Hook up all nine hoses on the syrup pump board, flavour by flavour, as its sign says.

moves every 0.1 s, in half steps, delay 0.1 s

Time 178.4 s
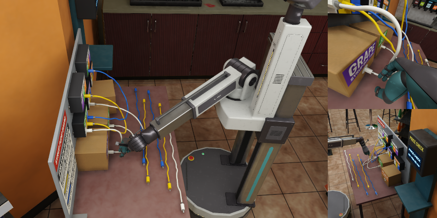C542 R461815504463592490493507599023t515529622i524567623m507567623r491532578l482532570e504762495

hold
Ri499500500
hold
hold
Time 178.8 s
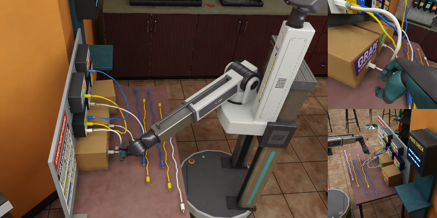C542 R461815502463592490493508599023t515529622i523567623m506567623r491532579l482532570e505762493

hold
Ri501500500
hold
hold
R513494502496504500500
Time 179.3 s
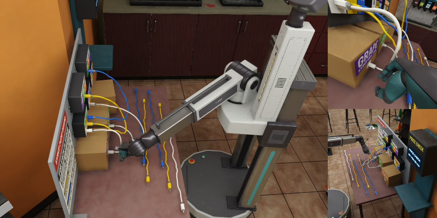C542 R461815502463592490493508599023t515529622i524566623m506567623r491532579l482532570e505762493

R531484504492508503500
R555466508491514508500
R572450517494520513500
R572444540502526515500
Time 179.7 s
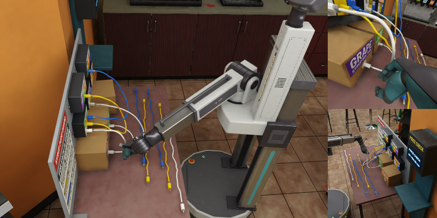C542 R467812502459591488499512599023t515529622i524566623m506567623r491532579l482532570e511758495

R561446564511530514500
R548456581512530511500
R535468591510530508500
R529478600505532504500
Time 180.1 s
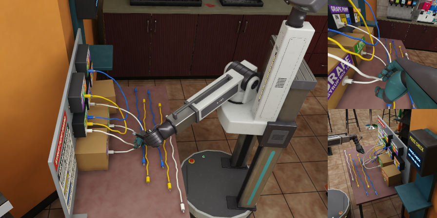C542 R482799518448585504521508597023t515529622i524567623m506567623r491532579l482532570e525750504

R527484604504532502500
R526488606500534500500
R523492606499534498500
R522496607497534499500
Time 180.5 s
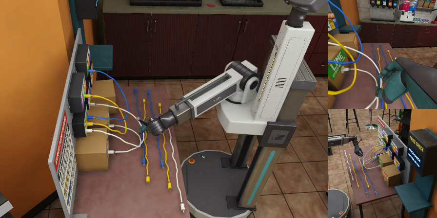C542 R488796538449584516541508591023t515529622i524567623m506567623r491532579l482532570e526748516

R520498608496536498500
R519500606495538496500
R519502606493538497500
R517502607493538497500
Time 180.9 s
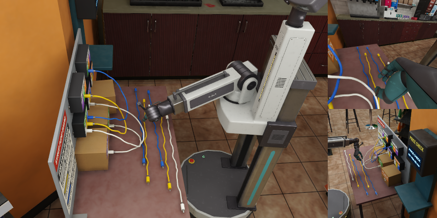C542 R494796564457586526566510574023t515529622i524567623m506567623r491532579l482532570e522746539

R514502606493536497500
R513504605492536495500
R513506605492536495500
R511508604491536496500
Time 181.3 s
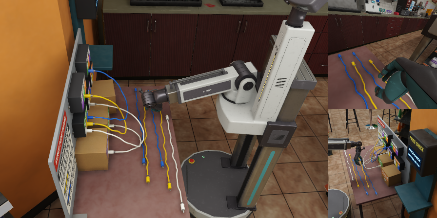C542 R498796587467589531584513553023t515529622i524567623m506567623r491532579l482532570e516745560

R509510605490536495500
R505510607489536493500
R502512609488534491500
R497520608488532491500
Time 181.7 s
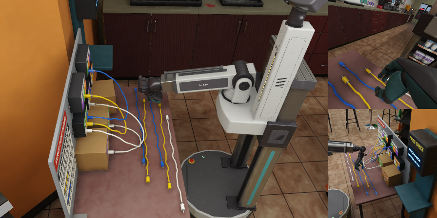C542 R500798607478592531594513530023t515529622i524567623m506567623r491532579l482532570e510745578

R489528603486530490500
R473546590488524484500
R457562567492518479500
R445572529502508477500
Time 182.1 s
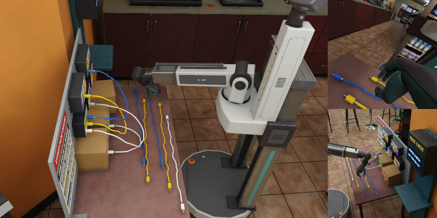C542 R498805629492597524600506507023t515529622i524567623m506567623r491532579l482532570e498751605

R441574496510500478500
R452556480509498485500
R470534481508498490500
R486516490
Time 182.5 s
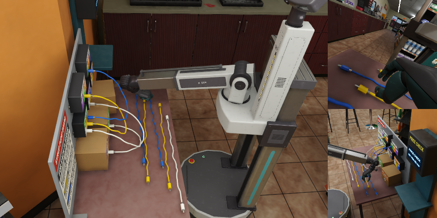C542 R487820632508596528599490504023t515529622i524567623m506567623r491532579l482532570e479768607

hold
R500500500
hold
hold
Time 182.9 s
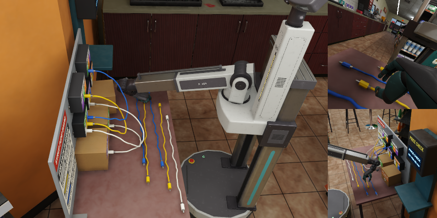C542 R486822630510595530599488504023t515529622i524567623m506567623r491532579l482532570e477771605

hold
R497502511500498500500
R496506524500496500500
R497512533498496501500
R496518535498496501500
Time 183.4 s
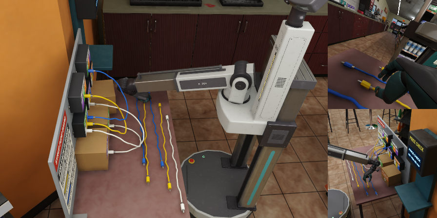C542 R485822633509595530599488506023t515529622i524567623m506567623r491532579l482532570e477772606

R497522525
R498526513
R500528504
R498526501
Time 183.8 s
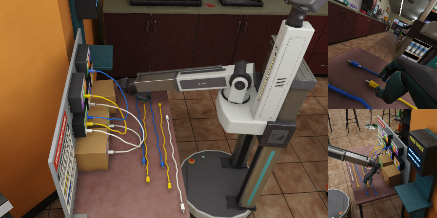C542 R485828638508595529599489508023t515529622i524567623m506567623r491532579l482532570e476777611

R497522499
R497518499
R497510499
hold
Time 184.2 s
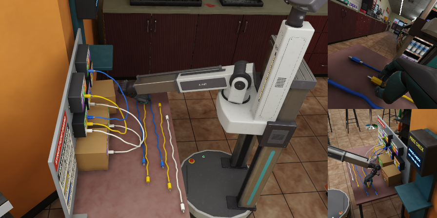C542 R485832638508595529599489508023t515529622i524567623m506567623r491532579l482532570e476780611

hold
Ri500499500m500499500
Rt499503500i500496500m500495500
hold
Ri500495499m500495500
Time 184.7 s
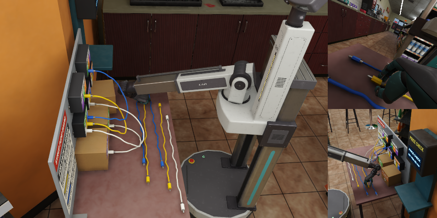C542 R484832638508595529599489508019t516531621i524565623m506564623r491532579l482532570e476780611

Rt500503500i500495499m500495500
Rm500495500
Rt500498500i500502500m500495500
Rt500501500m501500500
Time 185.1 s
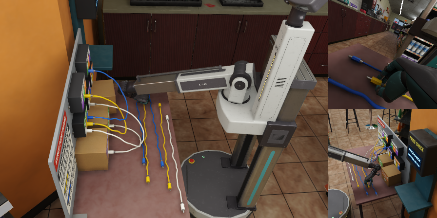C542 R484832638508595529599489508013t515532622i524561622m506559623r491532579l482532570e476780611

Rt500508498i499498500m500497499r500499498l500500499
Rt501515495i499494499m500494497r500499496l501499496
Rt501518493i498492498m499491495
Rt501510497i499495499m499493497r500499496l502499496
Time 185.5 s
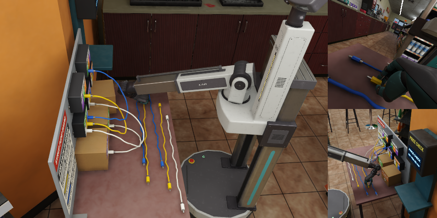C542 R484832638508595529599489508011t516534621i524562623m506559623r491531576l482532568e476780611

Rt501511496i499494499r500499496l502500496
Rr500499496
Rm500493497r500499496l501499496
Rt501512496r500499496l500499496
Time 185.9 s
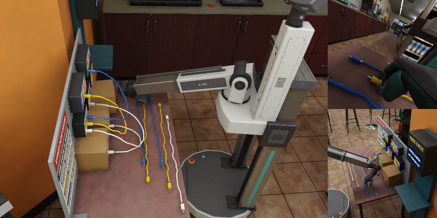C542 R485832638508595529599489508011t516534621i523562623m506559623r492529572l484531562e476780611

hold
R498502501m500492497r500499496l500500497
R498504501r500499496
hold
Rt501514495i499493498r500500496l500501499
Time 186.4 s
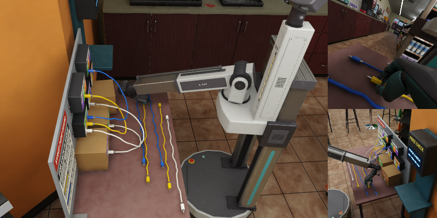C542 R484832638508595529599489508011t516534621i524562623m507558623r492528567l483531558e476780611

Rt501516494i499492498m499491496
Rt501518493i499491497m499490495
R498494501498498501500i499491498r500500497
R498478501496494505500
R497450502494488509500m499490496
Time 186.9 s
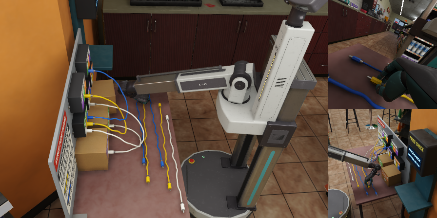C542 R484831638507596529599490509011t516534621i524561623m506558623r492528565l483531557e476780611

R496420500491478512500
R496404498490472514500
R496400493490468514500
R495406492492466514500
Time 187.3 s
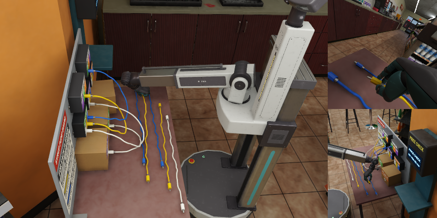C542 R483811637492598521595502530010t515534621i524561623m506558623r492528564l483531556e485757608

R497412488494466513500
R499416484494464513500
R499422479496464512500
R498426473499464510500
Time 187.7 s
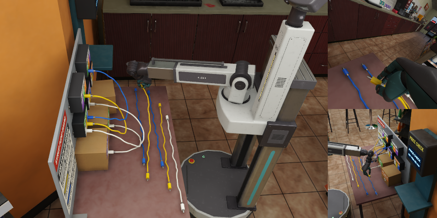C542 R482792633478597512583513554010t515534621i524561623m506558623r492528564l483531556e496738602

R495428470501464509500
R497430464501464509500
R496432460501462509500
R497432453504462510500
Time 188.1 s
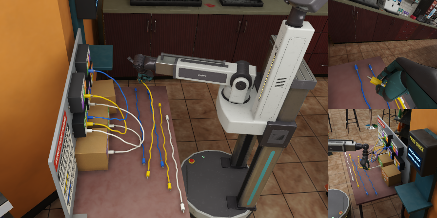C542 R481778626470595506567517572010t515534621i524561623m506558623r492528564l483531556e504728596

R494432445505464508500
R491432437505464508500
R488436432505464508500
R483438423505464508500
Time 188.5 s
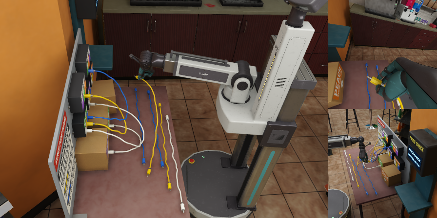C542 R480761611462592500540517590010t515534621i524561623m506558623r492528564l483531556e515714581

R477442418505464508500
R467452412504466507500
R456468410503470505500
R443492415502478503500
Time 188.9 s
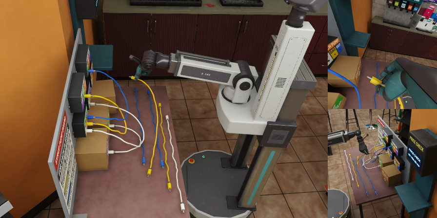C542 R474751594458591494517514597010t515534621i524561622m506558623r492528564l483531556e518708571

R429518427500486500500
R417542443495492496500
R416558463493498493500
R415568480490500492500
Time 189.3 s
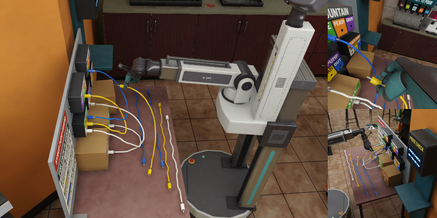C542 R457757578461592489509515598010t515534621i524560622m506558623r492528564l483531556e502712558

R415574492486498490500
R414572506483492487500
R417566518480486487500
R427556527476482489500
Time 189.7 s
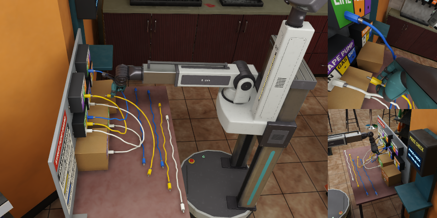C542 R438773577471593477505526597010t515534621i524560622m506558623r492528564l483531556e480721563

R442540531475478490500
R461524529480478494500
R478510521487482498500
R490502514493490500500
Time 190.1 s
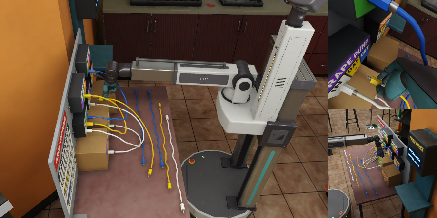C542 R429779581481590460492539592010t515534621i524560622m506558623r492528564l483531556e470724575

R495500508496496500500
hold
hold
hold
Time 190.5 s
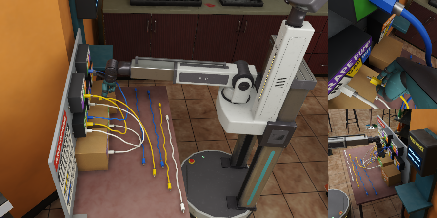C542 R429779582481589458490541591010t515534621i524560622m506558623r492528564l483531556e470724577

R488500500500504500500
R477498500501506502500
R468498498499506503500
R466498498499506503500
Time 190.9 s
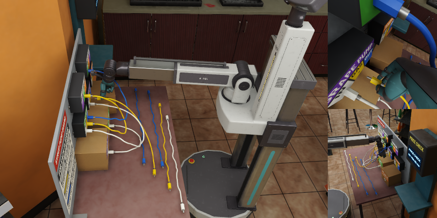C542 R425779582479588458493541591010t515534621i524560622m506558623r492528564l483531556e466724576

R470500497499504503500
R477500498
R483500499
R487500501
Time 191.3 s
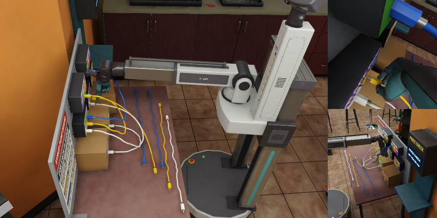C542 R420779581477588459494541591010t515534621i524560622m506558623r492528564l483531556e462724575

R492500503
hold
hold
R490500499t504522491i498489497m500487494r500501499
R482500497501502502500t505532484i497484495m499481491
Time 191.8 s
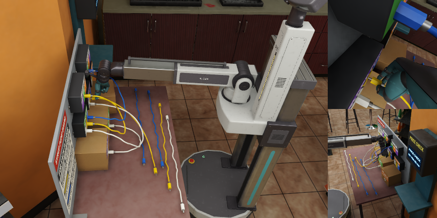C542 R418779581477588459494541591010t514534621i524560622m506558624r492528564l483531556e460724575

R478502495t506534482i497483494m499480489
R478502495i497483494
R474502493t506535482
R474504493
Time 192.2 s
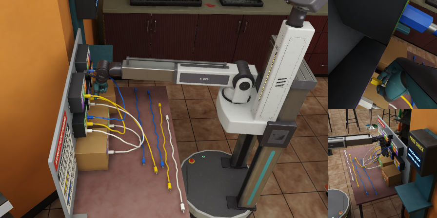C542 R416778581476588459495540591009t513535621i523560622m506558623r492529564l483531557e457725574

hold
hold
R488506496t508532483m500481490
R494504499t507529486i498485495m500482491
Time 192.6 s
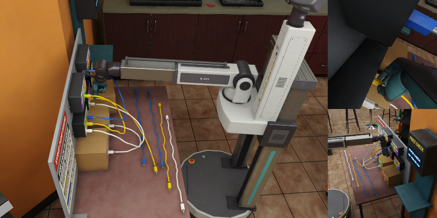C542 R415778581477588460495540591009t512536621i523560622m505558623r492529564l483531557e456725574

R500502500t506527487i498486496m500484492
R504502502t506526488i498487496
Rt504525489i498487496m499485493
R503502501i498488496m500485493
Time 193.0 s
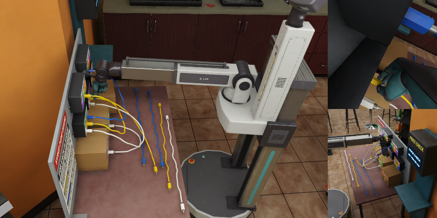C542 R416778581476588459494541591009t514535622i524560622m505558624r492529564l483531557e458724575

Rt504524490
hold
Ri498489497m498486494
Rt502517493i498493498m499491495r500500502l500500502
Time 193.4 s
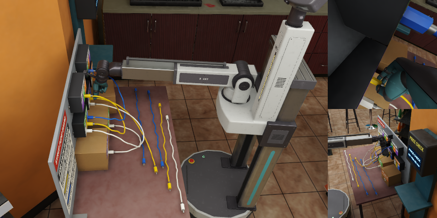C542 R416778581476588459494541591009t514534622i524559622m506558624r492529564l483531557e458724575

Rt501505498i499501500m500501498r499501506l501499506
Rt501495500i500507501m501508499r500500509l500499511
Rt501494500i500507500m500509499r499502510l499501511
Rt500494500i500506500m500508500
Ri500503500m500503500r500501503l500502504
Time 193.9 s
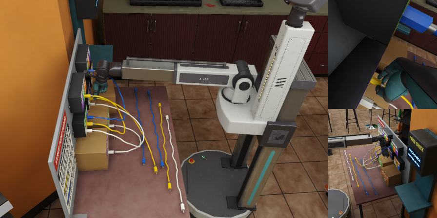C542 R416779581476588459494541591021t515530622i524565623m506565623r492530575l482531567e459725575

Rt500499500i500501500r500501502l500501502
Ri500499500
Rt500501500i500499500l500500502
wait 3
R506486499498500501500
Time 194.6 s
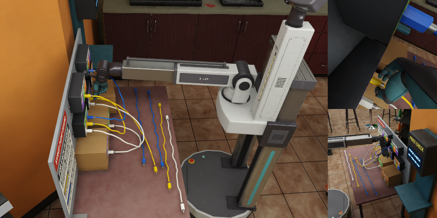C542 R416779581476588459494541591024t515529622i524567623m506567623r491532578l482532571e459724575

R516468495499498503500
R525444484500496507500
R531424471500496512500
R530414458500494514500
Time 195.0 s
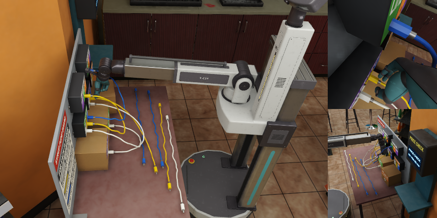C542 R419772579474587459492541591023t515529622i524567623m506567623r491532578l482532571e463719573

R524412447500490514500
R515418441500486512500
R510422433499482510500
R506426426501478509500
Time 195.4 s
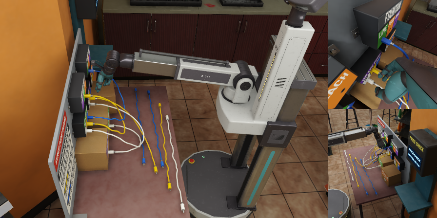C542 R425750566468584457479539590023t515529622i524567623m506567623r491532578l482532571e476701562

R504430420501474509500
R504438415501472509500
R504446412503470508500
R506454407503468508500
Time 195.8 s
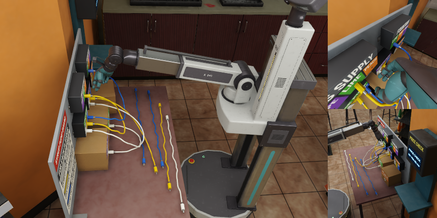C542 R426737550471583453462536585023t515529622i524567623m506567623r491532578l482532571e479693553

R509464405503466508500
R516476401503466508500
R520490400504466507500
R527504403503468505500
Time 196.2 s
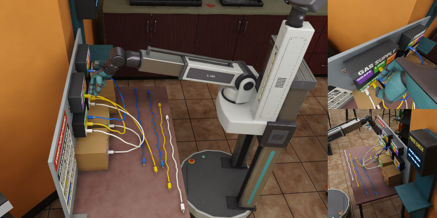C542 R430729525480583449438529573023t515529622i524567623m506567623r491532578l482532571e484688536

R536518407505468504500
R545532413505466504500
R549544423504468502500
R553552434504470502500
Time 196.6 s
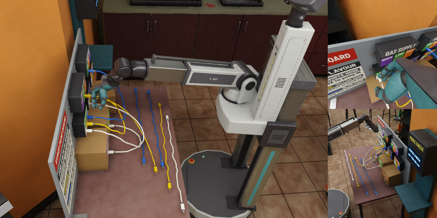C542 R439734504490585449421524556023t515529622i524567623m506567623r491532578l482532571e492694524

R557562441506470501500
R560566449506472501500
R561572455506472501500
R564574463507472503500
